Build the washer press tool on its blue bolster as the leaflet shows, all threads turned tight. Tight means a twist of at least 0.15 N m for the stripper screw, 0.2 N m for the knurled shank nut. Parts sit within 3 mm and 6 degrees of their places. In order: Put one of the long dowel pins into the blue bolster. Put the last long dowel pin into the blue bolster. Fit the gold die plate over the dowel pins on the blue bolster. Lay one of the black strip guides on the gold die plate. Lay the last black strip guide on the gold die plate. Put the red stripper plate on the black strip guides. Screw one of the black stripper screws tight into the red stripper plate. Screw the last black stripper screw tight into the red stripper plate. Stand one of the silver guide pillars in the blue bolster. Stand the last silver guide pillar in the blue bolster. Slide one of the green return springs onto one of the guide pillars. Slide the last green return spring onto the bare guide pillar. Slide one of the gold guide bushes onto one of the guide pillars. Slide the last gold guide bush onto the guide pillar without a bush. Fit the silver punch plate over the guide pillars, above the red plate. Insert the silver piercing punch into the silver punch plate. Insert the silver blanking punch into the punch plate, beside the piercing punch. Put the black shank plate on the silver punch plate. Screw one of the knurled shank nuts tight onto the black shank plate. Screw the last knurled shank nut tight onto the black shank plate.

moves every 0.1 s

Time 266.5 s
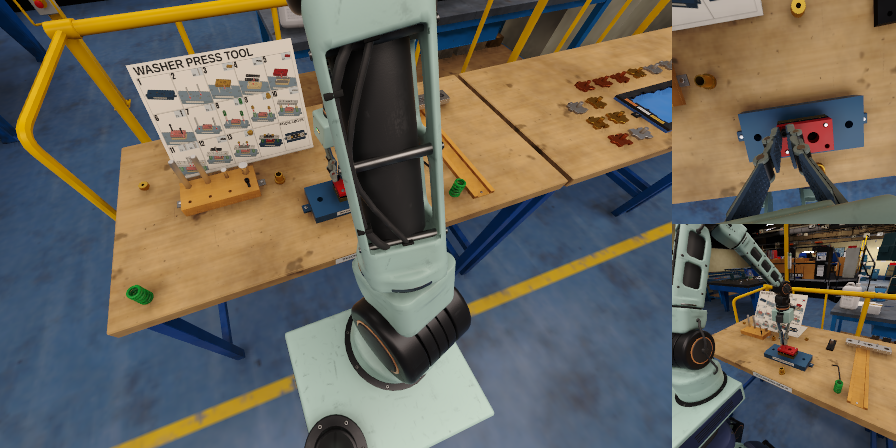C557 R501633373500600501593500536011e500506306

R500502498499553501500
R500502498499552500500
R499502498499553500500e481506499
R499502498499553501500
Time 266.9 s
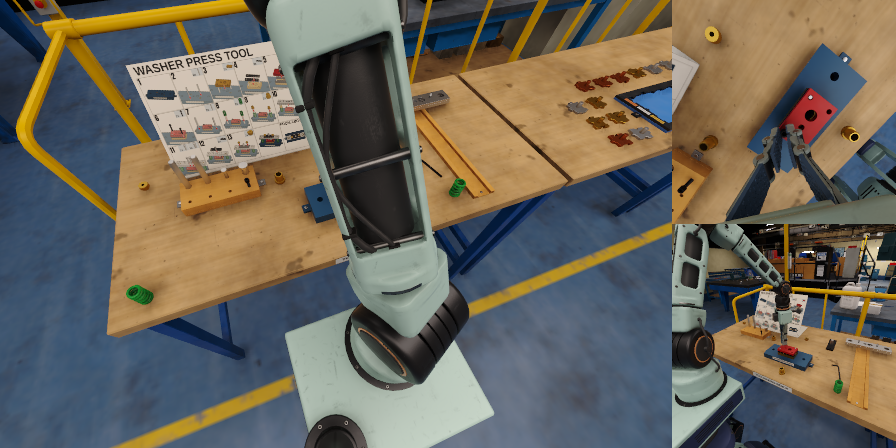C557 R501633374500600501591500459011e494508305

R499502498499553500500
R499502498499554500500
R499502498499554500500
R499502499499553501500e477511499
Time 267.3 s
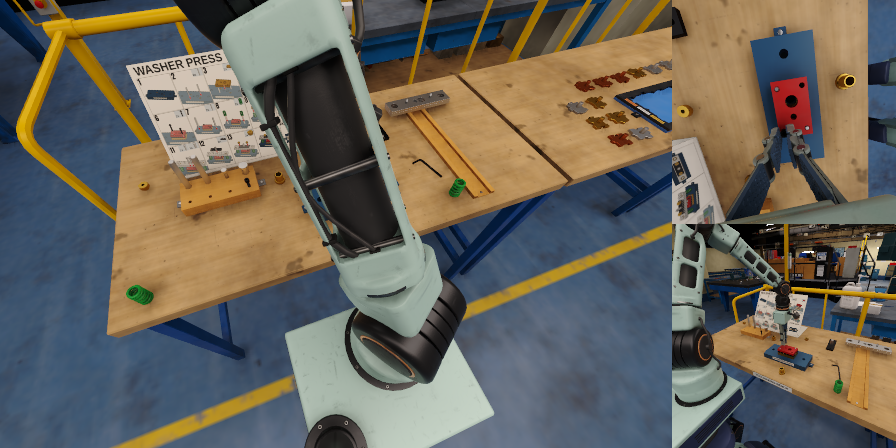C557 R501633373500600500535500406011e487511304

R499502499499552501500
R499502499499553500500
R499502499499552500500
R499502499499553500500
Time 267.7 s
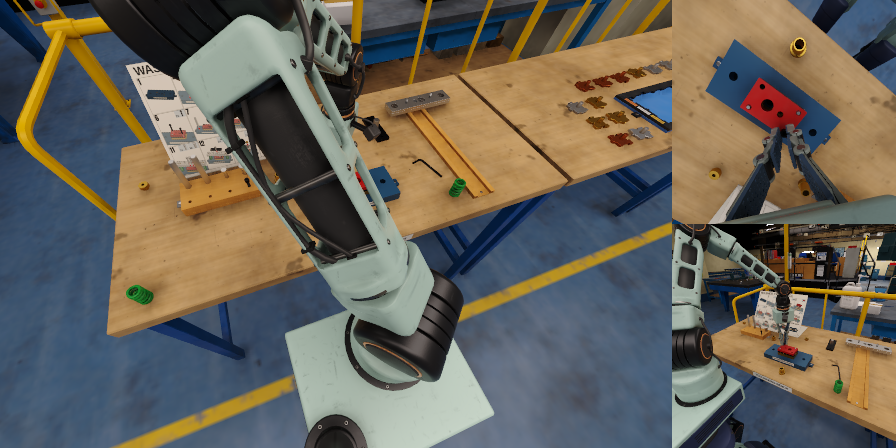C557 R502633373500600500459499409011e478515304

R499502499499553500500
R499502499499553499500
R499502499499553499500e474520500
R499502499499554500500
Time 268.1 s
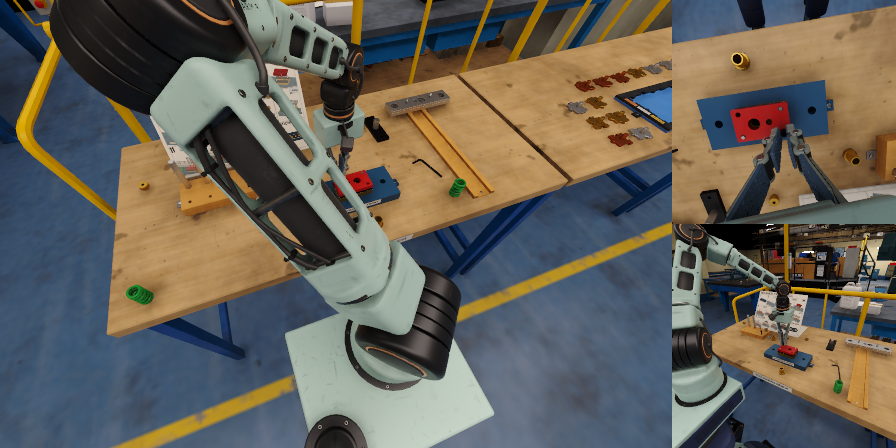C557 R501633373500600499407500464011e468522304

R499502499499554500500
R499502499499551500500
R499502499499542500500e482519501
R500502499499530500500
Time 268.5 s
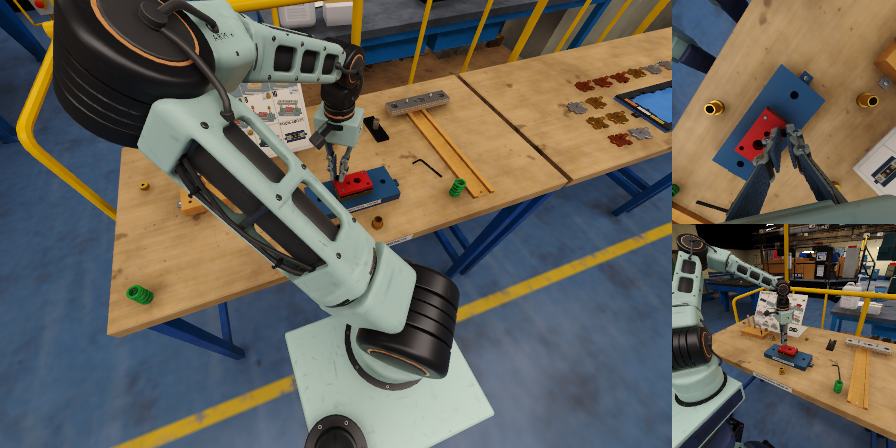C557 R501633373499600500406499535011e460530304

R500502499499517500500
hold
hold
R500500500500500500500
hold
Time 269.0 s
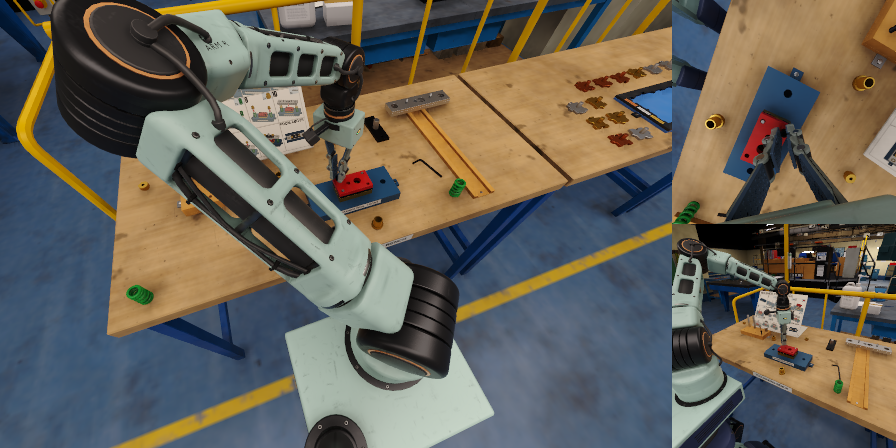C557 R501633373499600499413499549011e459532304

hold
hold
R500501500500486500511
R500502500500470500500
R500502500500458500500
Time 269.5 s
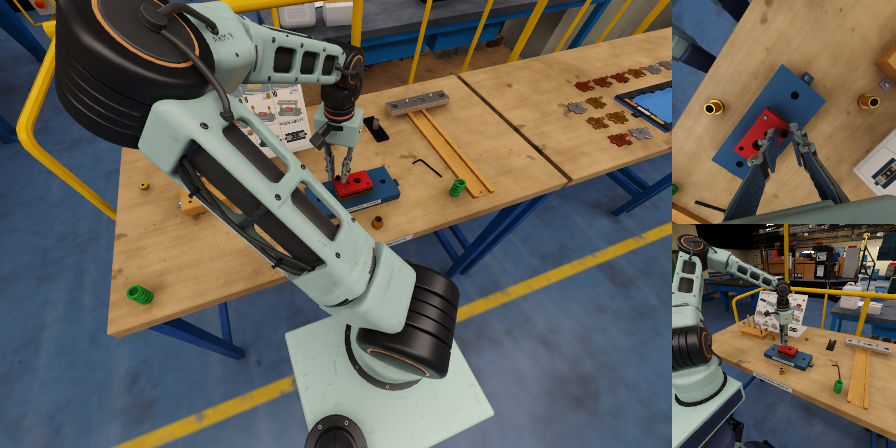C557 R501634373499600499402499521022e461529304

R500500500501451500500
R500499500501447500500
R500500500501447500500
R500500500501447500500e519484500
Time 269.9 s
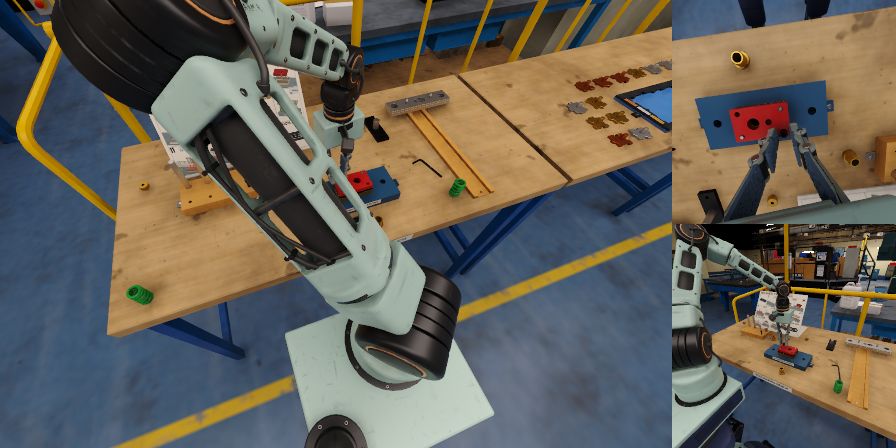C557 R501634373499600500416499446022e470521304

R500500500501447500500
R500500500501446500500
R500500500501447500500
R500499500500447500500
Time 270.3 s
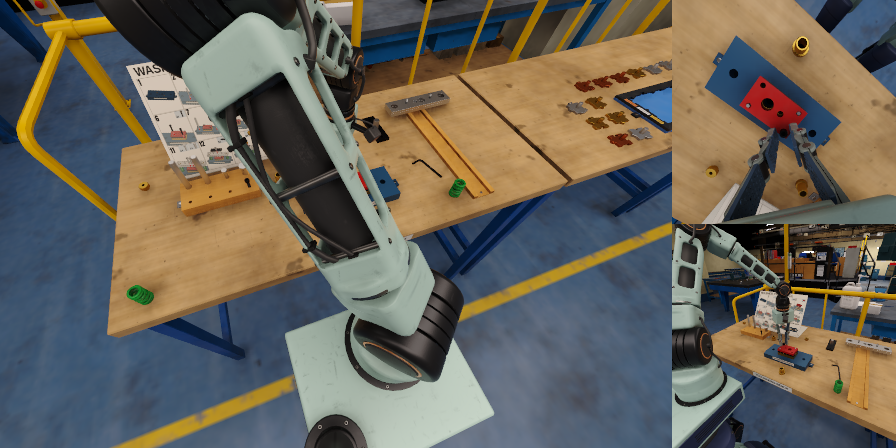C557 R501634373499600500481500402022e479515304

R500499500500447500500
R500500500501447500500
R500500500501446500500
R500500500500446500500e517495502
